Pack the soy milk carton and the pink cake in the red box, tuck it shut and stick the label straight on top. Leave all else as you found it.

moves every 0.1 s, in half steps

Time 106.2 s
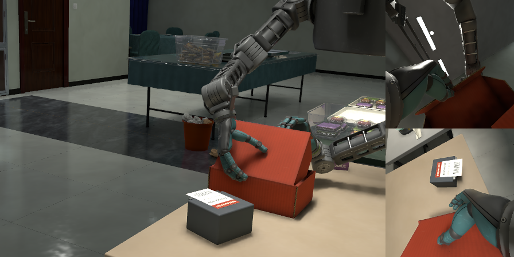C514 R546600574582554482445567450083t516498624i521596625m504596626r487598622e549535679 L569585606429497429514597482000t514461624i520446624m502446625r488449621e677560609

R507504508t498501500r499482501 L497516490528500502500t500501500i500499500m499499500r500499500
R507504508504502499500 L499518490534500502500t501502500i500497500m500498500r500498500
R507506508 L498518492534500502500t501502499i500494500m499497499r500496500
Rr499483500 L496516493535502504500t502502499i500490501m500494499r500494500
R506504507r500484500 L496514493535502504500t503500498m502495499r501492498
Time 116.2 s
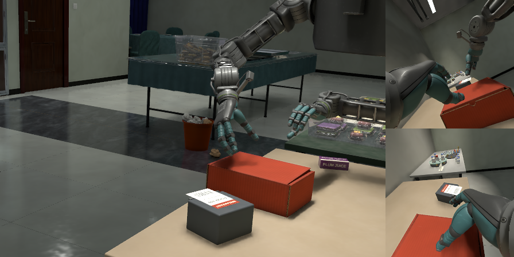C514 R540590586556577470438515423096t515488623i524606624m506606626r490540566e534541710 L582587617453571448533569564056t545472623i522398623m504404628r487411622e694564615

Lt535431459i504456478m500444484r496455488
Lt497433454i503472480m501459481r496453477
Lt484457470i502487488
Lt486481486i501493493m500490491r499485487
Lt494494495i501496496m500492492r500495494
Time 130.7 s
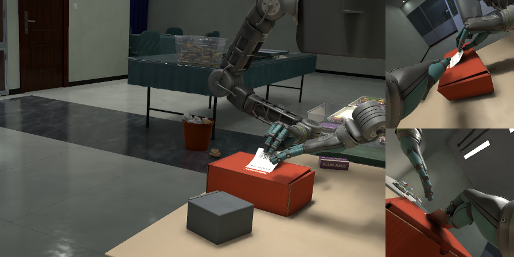C514 R560597599435556448467418453000t516543624i526551625m508552625r490543556e531561688 L583605566490599514594514469030t555396574i527356597m504346602r483355598e686566594

L462528549e490500503
L464526542e488500503
L478526525
R500502500t504526487m497485491 L491528513
R498502499 L501528502
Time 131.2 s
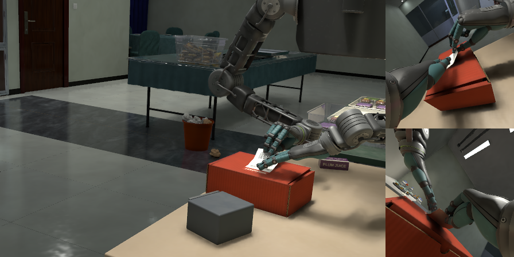C514 R560598599435556448467418453000t516543624i526551625m507552625r490543556e531561688 L577612574490599514594514469030t555396574i527356597m504346602r483355598e683567596

R496504495 L502528499e504498493
L498526501e506496486
Rt503518493i496490496m499489494 L500526500m500503503e506496486
Rt501506498i498497499m500496498 Lm500503503
Rt500499500i500501500m500501500 L503514503m500503503
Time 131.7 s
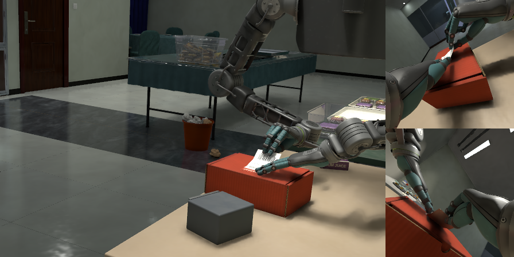C514 R560598599435556448467418453000t516542624i525552626m507553625r490543556e531561688 L576617574488598514594516469032t555396574i527356596m505344598r483354595e685566594

Rt500497500i501503500m500503500 Lm500504504
Rt500495500i501505500m500505500 Li500501501r499503503
Rt500491500i500510500m500508500r500498504 Lr499503504
Rt499490500i499507500m500506500r500499505 Lm499504504
Rt499491500i498504500r500500507 Lm499504505r499503504
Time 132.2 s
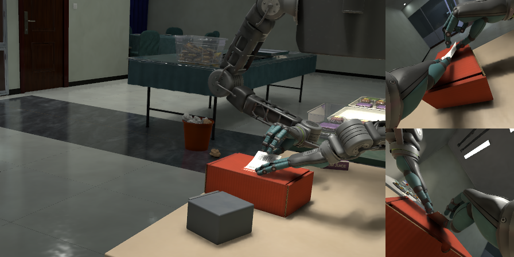C514 R560598599435556448467418453014t516532624i525561625m507561625r490542559e531561688 L576617574487598514594517469031t555396574i527356596m505344598r483353595e685566594

R501500502t499494500r500499506 Li500502502r499504505
R505500509t499496500r500499505 Lm499505506r499504504
R509500516t499498500r500498503e511498516 Lm499505506
R513500521t498500500e515498523 Lm499506507
R516500525t497501500e516496525 Lr498504505
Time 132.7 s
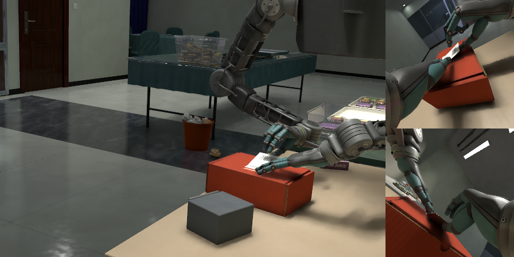C514 R561598601435556448467418453019t517527624i524561625m507561625r490540565e533561690 L576617575487598514593517468031t555396574i528357597m507344598r484354596e685566594

R516500525t497502500e512496519 Lm497506507r497505505
R516500525t496502500 Lm495506507r496505506
R513500521t498503500 Lm495506508r496505505
R511500517t501503500 Lm496507508r497505505
R508500512 Lm496508509
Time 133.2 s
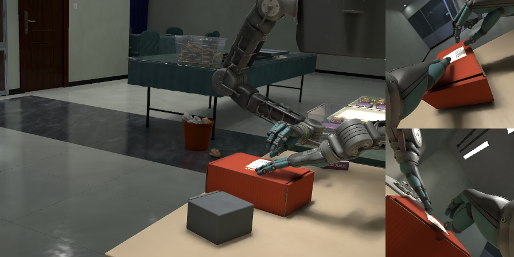C514 R564598606435556448467418453015t514531624i524561625m507561625r490540566e535560694 L576617574486598514593518468030t555396574i526357597m505345600r482355597e685566594

Lr498505506
Lm497508509
hold
Li500499500m497509509r499504505
Lm497508508r499504504
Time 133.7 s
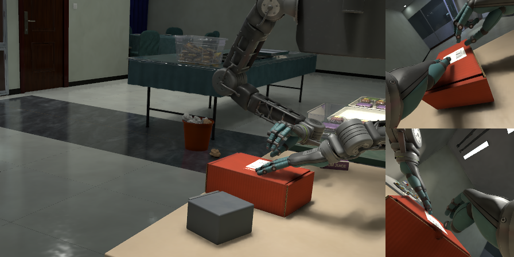C514 R564598607435556448467418453014t515532624i524561625m507561625r490540566e535560694 L576617574486598514593518468030t555396574i527356597m504346601r482355598e685566594

Lm497508508
Li500499499m497509509r499505505
Li500498498m497509509r499503503
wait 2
R483484522500498500500t500493500i500508500m500508500e488480531 L508486500r499502502
R461468545502496499500t500487500i500513500m500513500e463456553 L507464502499496490500r500502501
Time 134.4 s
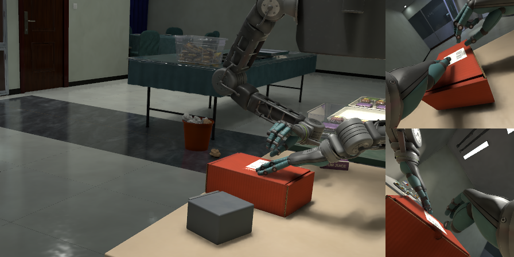C514 R563597608435556448467418453016t515531624i524562625m507562625r490540566e534559696 L576615574486598514593517468029t555396574i526356596m503349604r481358601e685566594

R436460565507492496500 L496468516500484492500r501501499
R419462566511486495500t500493500 L488484529498470494500m501498499r501496496
R410464568511484495500 L484498536497462497500m502493494
R410464570511484495500 L486500537496460499500m503493493r500496495
R412462568511484495500 L487502535496460499500m502496495
